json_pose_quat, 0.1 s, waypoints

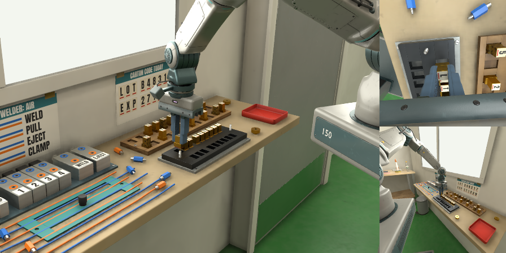R 442 -317 820, 1 0 -100, 48 -88 0, 15. Base. Camera 930 763 1329, -40 -84 -37, -91 42 3
{"arm": {"position": [0.442, -0.317, 0.820], "rotation": [0.001, -0.969, -0.246, -0.004], "gripper": 0.015}, "base": [0.000, 0.000, 0.000]}

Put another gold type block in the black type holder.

{"arm": {"position": [0.442, -0.317, 0.810], "rotation": [0.000, -0.968, -0.249, 0.000], "gripper": 0.000}}
